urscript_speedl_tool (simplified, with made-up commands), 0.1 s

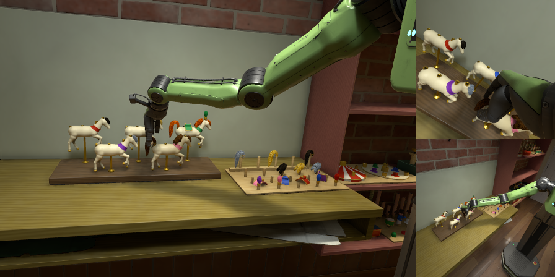R -190 274 994, -7 100 3, -26 -5 96, 17, tips 15 24 125, 15 69 126, 6 44 74, -10 41 66. Base. Camera 412, 2 25 97, 100 -7 0

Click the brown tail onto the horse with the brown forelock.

speedl(in_tool([-0.022, 0.016, -0.051, -0.07, -0.09, 0.00]), a=5)
rq_move(209)
set_thumb([0.000, 0.000, 0.000])
set_index([0.000, 0.000, 0.000])
set_middle([0.000, 0.000, 0.000])
set_ring([0.000, 0.000, 0.000])
set_base([0.000, 0.000, 0.00])
